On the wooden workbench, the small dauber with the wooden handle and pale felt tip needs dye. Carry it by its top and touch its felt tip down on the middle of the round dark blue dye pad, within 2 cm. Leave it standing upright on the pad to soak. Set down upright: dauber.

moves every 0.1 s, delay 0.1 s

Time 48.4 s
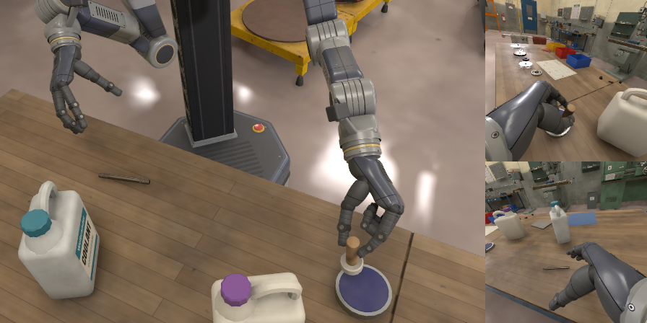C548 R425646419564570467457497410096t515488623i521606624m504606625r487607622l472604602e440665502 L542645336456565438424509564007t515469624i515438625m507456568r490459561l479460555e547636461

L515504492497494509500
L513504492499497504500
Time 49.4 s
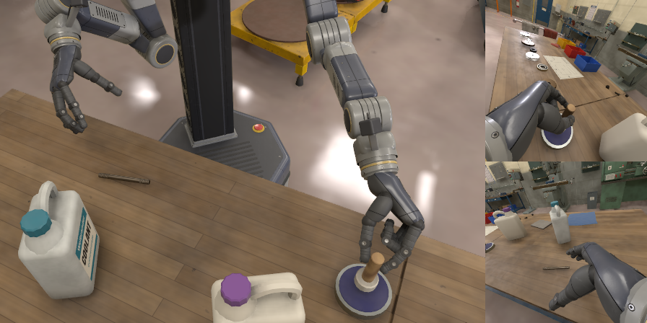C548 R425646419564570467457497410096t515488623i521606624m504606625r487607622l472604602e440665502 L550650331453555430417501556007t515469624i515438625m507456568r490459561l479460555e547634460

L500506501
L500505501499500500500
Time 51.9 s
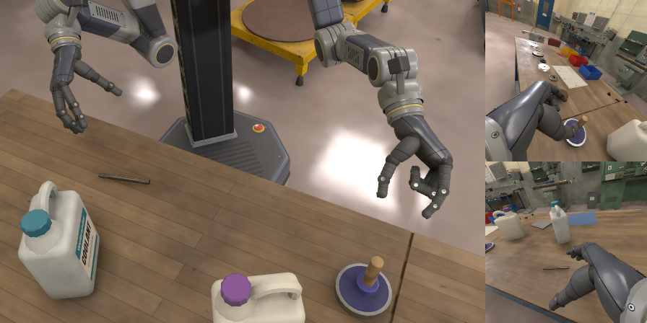C548 R425646419564570467457497410096t515488623i521606624m504606625r487607622l472604602e440664502 L562635350454553429417503556036t515489624i515418625m507456574r490459566l478461559e555644472

hold
hold
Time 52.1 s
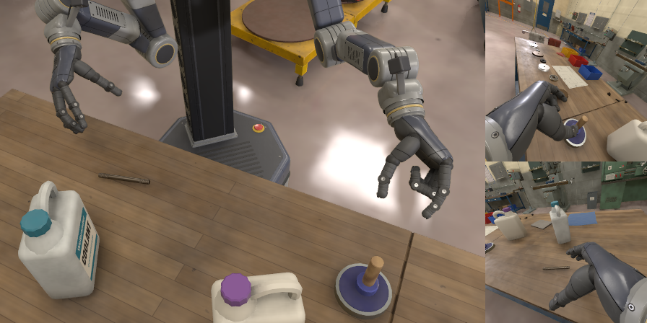C548 R425646419564570467457497410096t515488623i521606624m504606625r487607622l472604602e440664502 L562635350454553429417503556036t515489624i515418625m507456574r490459566l478461559e555644472

hold
hold
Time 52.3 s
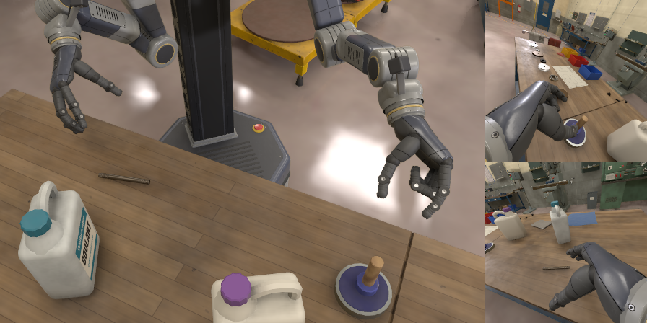C548 R425646419564570467457497410096t515488623i521606624m504606625r487607622l472604602e440664502 L562635350454553429417503556036t515489624i515418625m507456575r490459566l478461559e555644472

hold
hold
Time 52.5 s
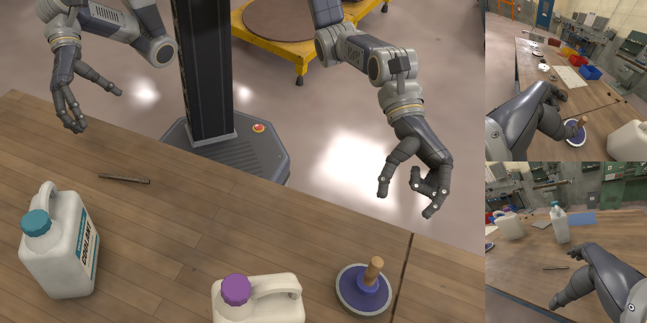C548 R425646419564570467457497410096t515488623i521606624m504606625r487607622l472604602e440664502 L562635350454553429417503556036t515489624i515418625m507456575r490459566l478461559e555644472

done
